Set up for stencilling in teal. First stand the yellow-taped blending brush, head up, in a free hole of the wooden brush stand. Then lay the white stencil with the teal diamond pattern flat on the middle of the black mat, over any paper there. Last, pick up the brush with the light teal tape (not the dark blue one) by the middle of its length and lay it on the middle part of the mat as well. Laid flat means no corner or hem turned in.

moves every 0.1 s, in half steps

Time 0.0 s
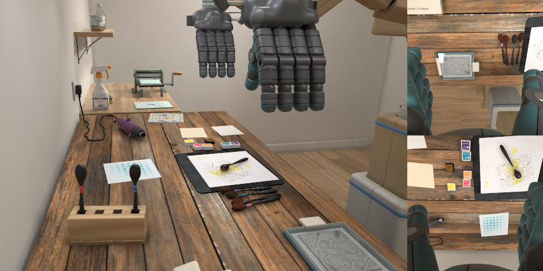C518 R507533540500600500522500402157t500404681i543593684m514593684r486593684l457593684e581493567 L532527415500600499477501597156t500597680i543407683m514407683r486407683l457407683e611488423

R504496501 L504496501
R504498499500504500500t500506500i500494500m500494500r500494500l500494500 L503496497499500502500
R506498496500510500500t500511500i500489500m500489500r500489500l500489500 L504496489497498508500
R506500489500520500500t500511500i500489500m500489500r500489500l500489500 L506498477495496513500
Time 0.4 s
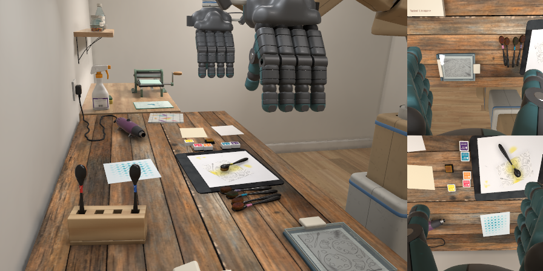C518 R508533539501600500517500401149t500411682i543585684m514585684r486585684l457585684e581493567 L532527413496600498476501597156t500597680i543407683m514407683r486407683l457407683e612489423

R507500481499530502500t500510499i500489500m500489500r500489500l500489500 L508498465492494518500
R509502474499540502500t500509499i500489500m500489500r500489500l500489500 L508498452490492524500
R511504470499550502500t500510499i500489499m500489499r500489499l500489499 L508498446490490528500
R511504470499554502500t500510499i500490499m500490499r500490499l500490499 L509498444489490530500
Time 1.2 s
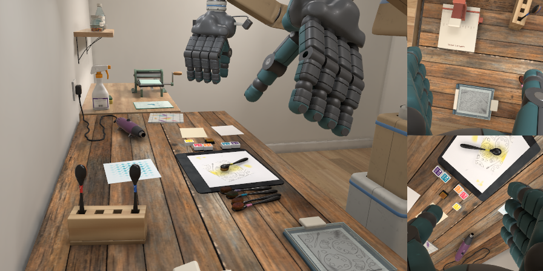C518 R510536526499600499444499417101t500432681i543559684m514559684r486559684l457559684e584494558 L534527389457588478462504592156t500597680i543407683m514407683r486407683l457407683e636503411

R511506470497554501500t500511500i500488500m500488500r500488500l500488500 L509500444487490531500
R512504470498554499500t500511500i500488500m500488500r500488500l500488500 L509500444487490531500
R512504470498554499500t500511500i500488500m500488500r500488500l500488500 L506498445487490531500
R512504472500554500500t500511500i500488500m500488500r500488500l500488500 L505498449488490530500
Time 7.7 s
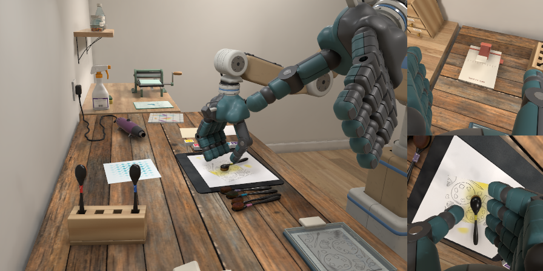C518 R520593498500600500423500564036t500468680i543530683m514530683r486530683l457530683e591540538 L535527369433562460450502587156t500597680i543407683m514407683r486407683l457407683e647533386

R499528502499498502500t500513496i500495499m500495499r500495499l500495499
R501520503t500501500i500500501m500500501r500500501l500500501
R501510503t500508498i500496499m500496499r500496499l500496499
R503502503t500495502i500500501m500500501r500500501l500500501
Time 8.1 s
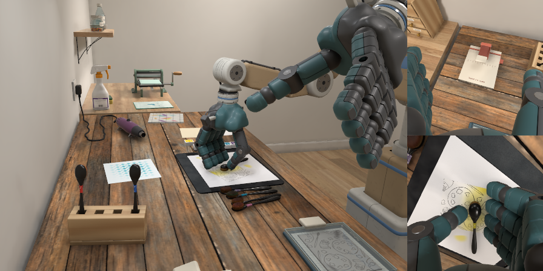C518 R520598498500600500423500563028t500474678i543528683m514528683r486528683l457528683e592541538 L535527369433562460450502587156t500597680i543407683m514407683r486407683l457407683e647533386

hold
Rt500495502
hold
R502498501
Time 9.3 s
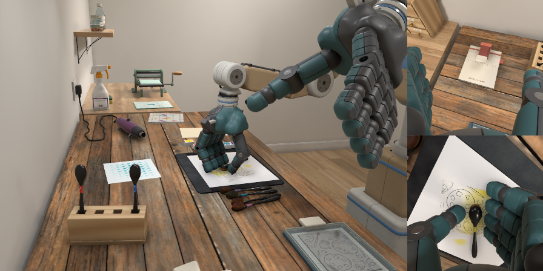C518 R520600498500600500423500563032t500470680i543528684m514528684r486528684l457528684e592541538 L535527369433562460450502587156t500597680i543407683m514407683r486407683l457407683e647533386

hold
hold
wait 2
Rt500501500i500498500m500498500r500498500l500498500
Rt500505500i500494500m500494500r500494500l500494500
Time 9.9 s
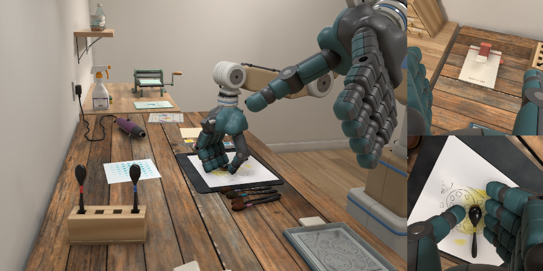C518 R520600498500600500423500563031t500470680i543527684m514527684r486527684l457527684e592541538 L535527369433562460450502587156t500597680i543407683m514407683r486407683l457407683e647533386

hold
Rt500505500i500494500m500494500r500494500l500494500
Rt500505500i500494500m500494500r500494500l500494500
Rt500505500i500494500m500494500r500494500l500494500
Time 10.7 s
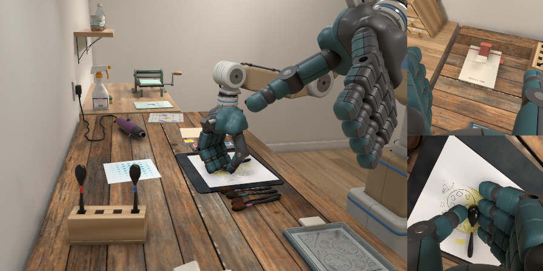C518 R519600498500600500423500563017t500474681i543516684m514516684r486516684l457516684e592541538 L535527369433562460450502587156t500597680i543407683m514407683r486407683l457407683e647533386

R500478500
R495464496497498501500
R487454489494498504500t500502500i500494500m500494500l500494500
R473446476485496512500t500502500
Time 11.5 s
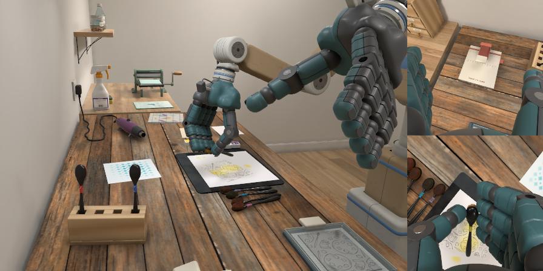C518 R507580483481595476418497557016t500472681i543513684m514513684r486513684l457513684e590539538 L535527369433562460450502587156t500597680i543407683m514407683r486407683l457407683e647533386

R444424423457488538500t500510496r500496498
R447420422457488538500
R447418420455490537500
R449414416453492537500t500509498
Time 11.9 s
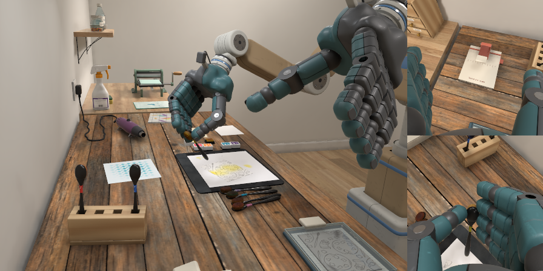C518 R494563465460575446415491551014t500473680i543513684m514513684r486513684l457513684e589539539 L535527369433562460450502587156t500597680i543407683m514407683r486407683l457407683e647533386

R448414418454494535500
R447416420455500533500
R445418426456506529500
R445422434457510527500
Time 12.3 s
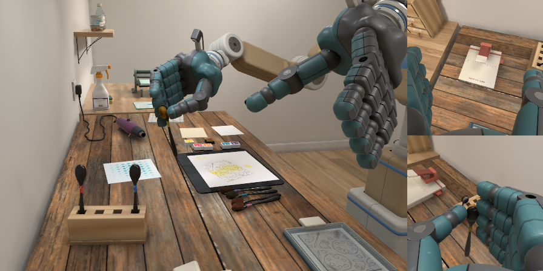C518 R481545446447543427417489554014t500473681i543513684m514513684r486513684l457513684e587535536 L535527369433562460450502587156t500597680i543407683m514407683r486407683l457407683e647533386

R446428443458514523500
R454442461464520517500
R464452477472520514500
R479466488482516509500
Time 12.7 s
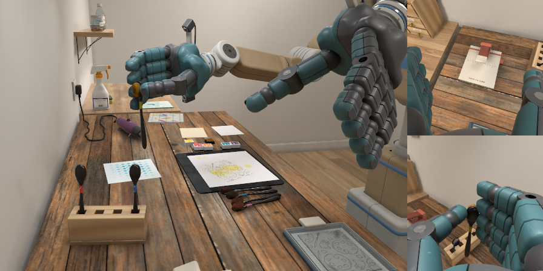C518 R469531436433513427426494567014t500473681i543513684m514513684r486513684l457513684e583527530 L535527369433562460450502587156t500597680i543407683m514407683r486407683l457407683e647533386

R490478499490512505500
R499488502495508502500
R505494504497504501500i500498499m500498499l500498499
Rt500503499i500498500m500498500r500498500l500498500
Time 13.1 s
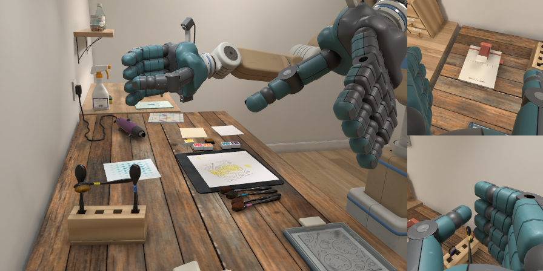C518 R467530435429510430429495571003t500481679i543510682m514510682r486510682l457510682e583525528 L535527369433562460450502587156t500597680i543407683m514407683r486407683l457407683e647533386

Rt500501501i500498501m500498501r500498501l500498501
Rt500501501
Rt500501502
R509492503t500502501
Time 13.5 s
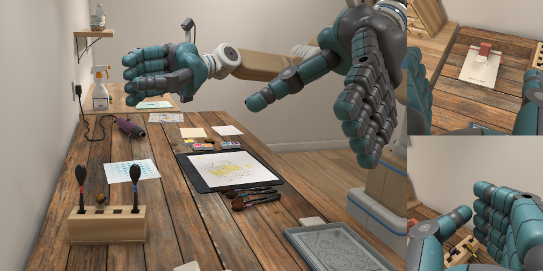C518 R467530435429510430429495571000t500482680i543508683m514508683r486508683l457508683e583525528 L535527369433562460450502587156t500597680i543407683m514407683r486407683l457407683e647533386

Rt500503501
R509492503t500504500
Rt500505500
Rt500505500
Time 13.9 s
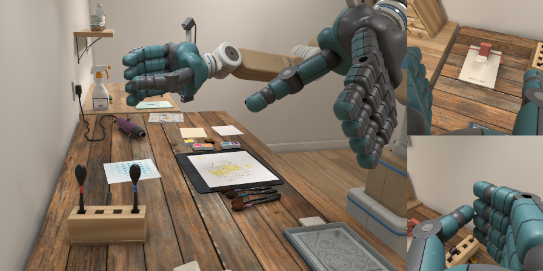C518 R467530435429510430429495571000t500485680i543508683m514508683r486508683l457508683e584526528 L535527369433562460450502587156t500597680i543407683m514407683r486407683l457407683e647533386

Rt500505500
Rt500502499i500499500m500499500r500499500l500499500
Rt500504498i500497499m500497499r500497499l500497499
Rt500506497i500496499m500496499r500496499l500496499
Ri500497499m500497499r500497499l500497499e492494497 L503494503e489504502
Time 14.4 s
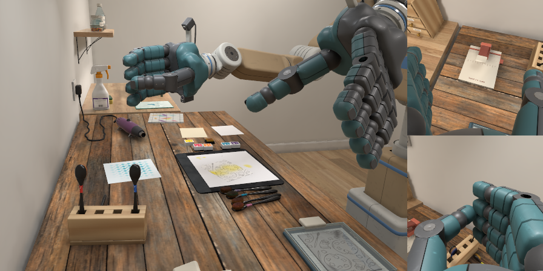C518 R467530435429510430429495571000t500488680i543506683m514506683r486506683l457506683e584526528 L535527369433562460450502587156t500597680i543407683m514407683r486407683l457407683e647533386

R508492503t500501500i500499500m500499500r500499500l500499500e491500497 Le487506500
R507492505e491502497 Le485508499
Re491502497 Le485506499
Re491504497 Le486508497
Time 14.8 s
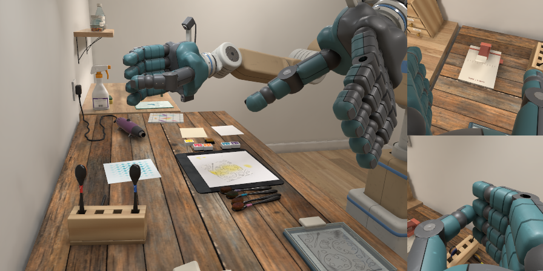C518 R467529435429510430429495571000t500488680i543506683m514506683r486506683l457506683e583529528 L535527369433562460450502587156t500597680i543407683m514407683r486407683l457407683e646534385

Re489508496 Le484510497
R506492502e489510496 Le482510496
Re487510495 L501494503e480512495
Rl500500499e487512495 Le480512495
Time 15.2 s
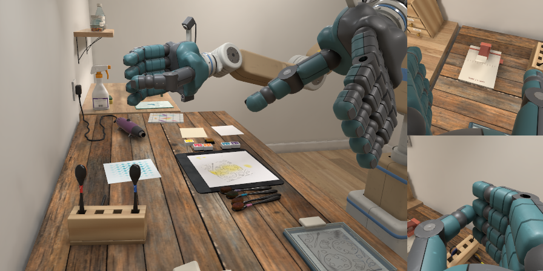C518 R467529435429510430429495571000t500488680i543506683m514506683r486506683l457506683e583534528 L535527369433562460450502587156t500597680i543407683m514407683r486407683l457407683e644536383

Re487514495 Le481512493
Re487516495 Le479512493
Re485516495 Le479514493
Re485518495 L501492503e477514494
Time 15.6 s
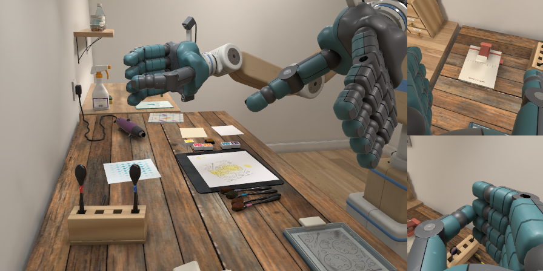C518 R468529435429510430429495571000t500488680i543506683m514506683r486506683l457506683e581540528 L535527369433562460450502587156t500597680i543407683m514407683r486407683l457407683e642538380

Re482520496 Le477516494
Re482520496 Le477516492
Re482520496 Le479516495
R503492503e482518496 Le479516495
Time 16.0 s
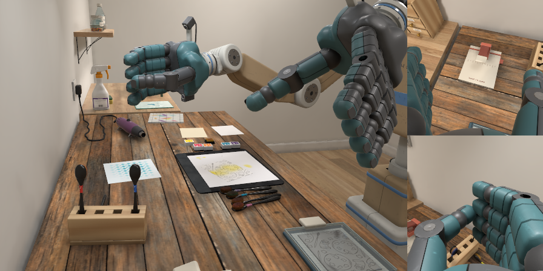C518 R468529435429510430429495571000t500488680i543506683m514506683r486506683l457506683e579548527 L535527369433562460450502587156t500597680i543407683m514407683r486407683l457407683e639540377

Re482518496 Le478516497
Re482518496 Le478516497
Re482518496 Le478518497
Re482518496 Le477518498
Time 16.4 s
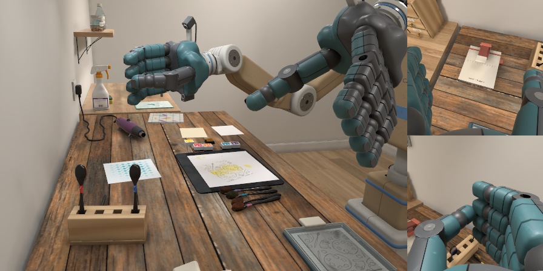C518 R467529435429510430429495571000t500488680i543506683m514506683r486506683l457506683e576554527 L535527369433562460450502587156t500597680i543407683m514407683r486407683l457407683e635543375

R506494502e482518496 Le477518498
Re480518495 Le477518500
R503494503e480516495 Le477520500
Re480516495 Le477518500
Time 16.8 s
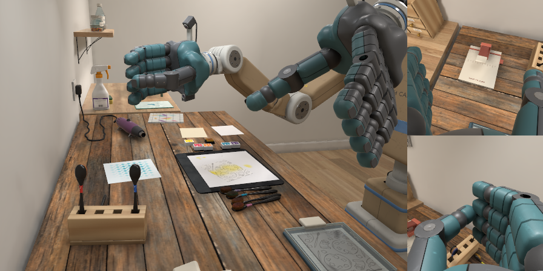C518 R468529435429510430429495571000t500488680i543506683m514506683r486506683l457506683e573560526 L535527369433562460450502587156t500597680i543407683m514407683r486407683l457407683e632545374

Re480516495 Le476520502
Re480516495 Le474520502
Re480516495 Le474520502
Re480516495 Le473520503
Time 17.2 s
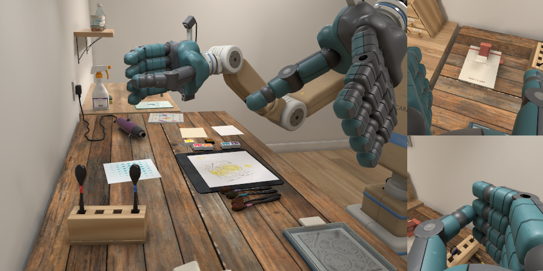C518 R468529435429510430429495570000t500488680i543506683m514506683r486506683l457506683e570565526 L535527369433562460450502587156t500597680i543407683m514407683r486407683l457407683e628547373

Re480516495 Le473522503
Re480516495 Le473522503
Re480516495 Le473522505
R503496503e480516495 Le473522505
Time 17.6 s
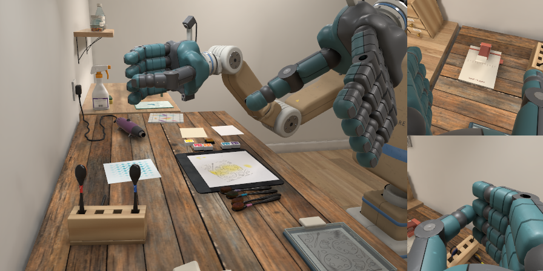C518 R468529435429510430429495570000t500488680i543506683m514506683r486506683l457506683e566570525 L535527369433562460450502587156t500597680i543407683m514407683r486407683l457407683e624550372

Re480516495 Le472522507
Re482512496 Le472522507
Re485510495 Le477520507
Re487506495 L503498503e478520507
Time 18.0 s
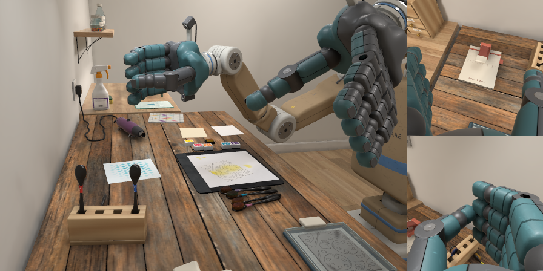C518 R468529435429510430429495570000t500488680i543506683m514506683r486506683l457506683e562574524 L535527369433562460450502587156t500597680i543407683m514407683r486407683l457407683e619553373

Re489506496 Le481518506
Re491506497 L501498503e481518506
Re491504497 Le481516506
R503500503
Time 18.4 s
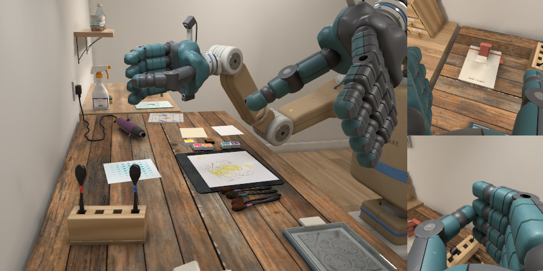C518 R468529435429510430429495570000t500488680i543506683m514506683r486506683l457506683e560577524 L535527369433562460450501587156t500597680i543407683m514407683r486407683l457407683e617555373

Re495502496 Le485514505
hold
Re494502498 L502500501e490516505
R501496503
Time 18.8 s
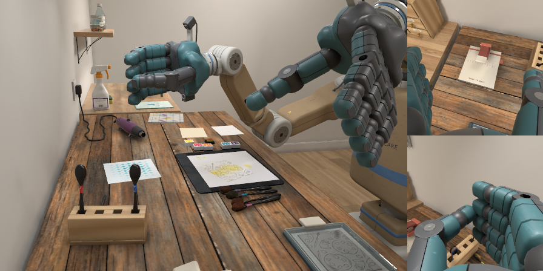C518 R468529435429510430429495570000t500488680i543506683m514506683r486506683l457506683e559578523 L535527369433562460450502587156t500597680i543407683m514407683r486407683l457407683e616555373

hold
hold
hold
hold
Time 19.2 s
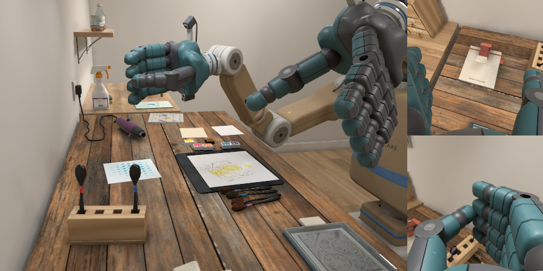C518 R468529435429510430429495570000t500488680i543506683m514506683r486506683l457506683e559578523 L535527369433562460450502587156t500597680i543407683m514407683r486407683l457407683e615555373

hold
hold
hold
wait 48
R501498515501502498500t500494503i500507503m500507503r500507503l500507503 L490498509499504502500t500494500i500506500m500506500r500506500l500506500
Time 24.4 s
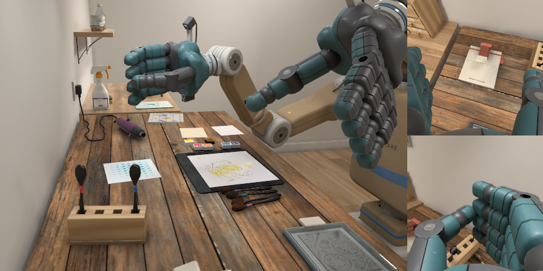C518 R468529435429510430429495570000t500488680i543506683m514506683r486506683l457506683e559578523 L535527369432562460450502587156t500597680i543407683m514407683r486407683l457407683e615556373

R500500532501502496500t500463509i500539508m500534508r500534508l500539508 L478500515497508503500t500489500i500511500m500511500r500511500l500511500
R494502553505502493500t500437508i500568506m500566506r500566506l500568506 L457504527496512505500t500488500i500512500m500512500r500512500l500512500
R489504573508504490500t500425499i500574498m500574498r500574498l500574498 L438506538494516506500t500490500i500511500m500511500r500511500l500511500
R488506589508506488500t500438492i500553494m500553494r500553494l500553494 L422508547494520506500t500490499i500511500m500511500r500511500l500511500
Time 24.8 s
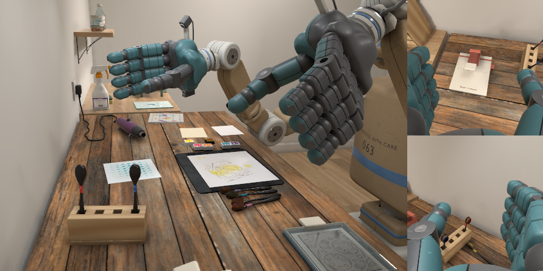C518 R466531446428516432431496572093t500443690i543562691m514562691r486562691l457562691e556579529 L526529374428559464458503591140t500585681i543419684m514419684r486419684l457419684e609559377

R488508600509506486500i500531492m500531492r500531492l500531492 L413510554493522508500t500490500i500511500m500511500r500511500l500511500
R490506602510506484500 L410512558492522510500t500490500i500511500m500511500r500511500l500511500
R487506604510506484500t500490496 L411514560492522510500t500490500i500511500m500511500r500511500l500511500
R487508604509506486500 L414516563491520507500t500490500i500511500m500511500r500511500l500511500
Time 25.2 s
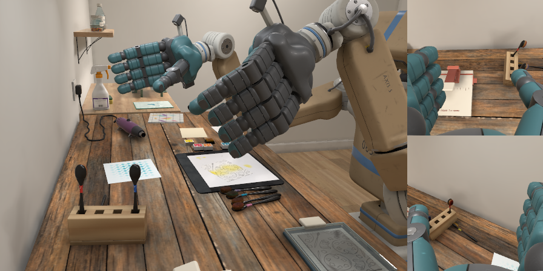C518 R463534470428530438434499576157t500405681i543592684m514592684r486592684l457592684e551577543 L503532387419553475475507597114t500574681i543434684m514434684r486434684l457434684e598566388

R487508604510506484500 L416518566492518506500t500490500i500511500m500511500r500511500l500511500
R487508604512506485500 L416518570492518506500t500490500i500511500m500511500r500511500l500511500
R487506604512506485500 L418518571490518505500t500490500i500511500m500511500r500511500l500511500
R488508602510506484500 L422522572490516505500t500490500i500511500m500511500r500511500l500511500
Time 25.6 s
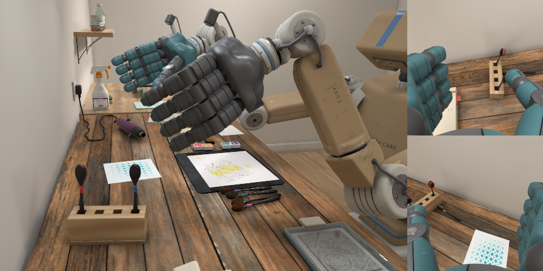C518 R460537492429542444438500578157t500403680i543593684m514593684r486593684l457593684e548573558 L484537402415550483488513598091t500564681i543446684m514446684r486446684l457446684e588571402

R488506602509506486500 L425524575488516504500t500490500i500512500m500512500r500512500l500512500
R489506592510504489500 L426526578487514502500t500490500i500512500m500512500r500512500l500512500
R490506577508504488500 L429526581487514500500t500490500i500512500m500512500r500512500l500512500
R494502555505504491500 L433528583485514499500t500489500i500513500m500513500r500513500l500513500
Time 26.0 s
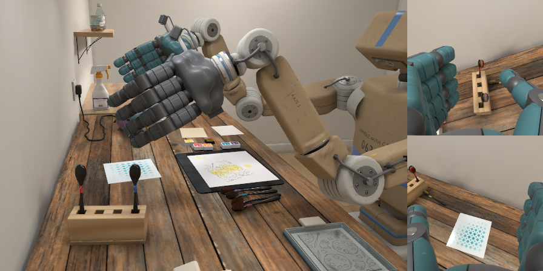C518 R457539511432552449441501580157t500403680i543593684m514593684r486593684l457593684e547568570 L467544419414549488499523597068t500554681i543460684m514460684r486460684l457460684e580573418

R498500535504504495500 L437528582483514500500t500489500i500506500m500506500r500506500l500506500
R500498517 L442530586479514499500t500489499i500506499m500506499r500506499l500506499
L446532589478516497500t500488499i500504499m500504499r500504499l500504499
L451536587478516497500t500488500
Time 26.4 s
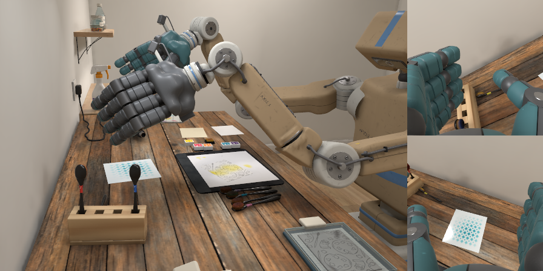C518 R456540515432554451442500581157t500403680i543593684m514593684r486593684l457593684e547567573 L454552439414550490511537592049t500543681i543467683m514467683r486467683l457467683e575571434

L458538577478514497500t500495499i500503500m500503500r500503500l500503500
L465544558482512498500t500498500i500501500m500501500r500501500l500501500
L468550537487508500500t500496499
L471560511494504500500t500490498i500503500m500503500r500503500l500503500
